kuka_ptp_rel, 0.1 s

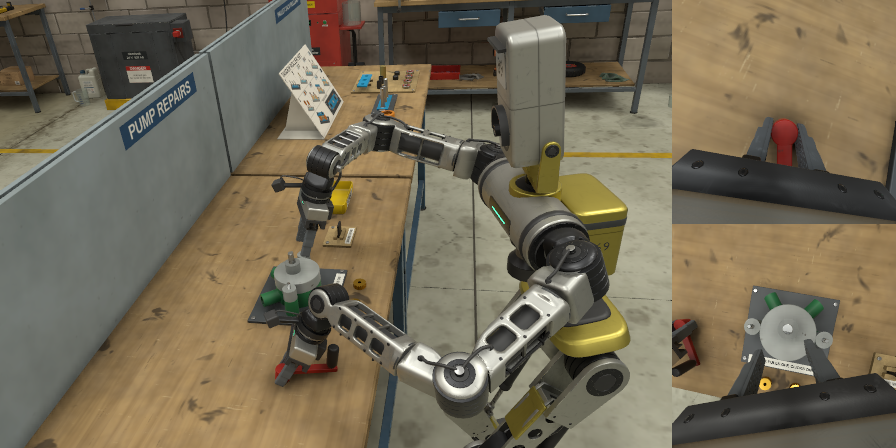R joints 103 33 -88 93 -94 88 54, 525 -126 1004, 31 2 -95, 10 -99 1, 55. L joints 70 31 -70 88 -131 76 44, 598 135 866, 52 -5 -85, -15 -99 -3, 31. Torso joints 342. Base. Camera 517 1006 1725, -5 -86 -51, -99 11 -8

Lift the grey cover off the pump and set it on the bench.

R: PTP_REL {A1 0.04, A2 -0.07, A3 -0.02, A4 -0.58, A5 -0.22, A6 0.04, A7 0.93}
L: GRIP(20.8)
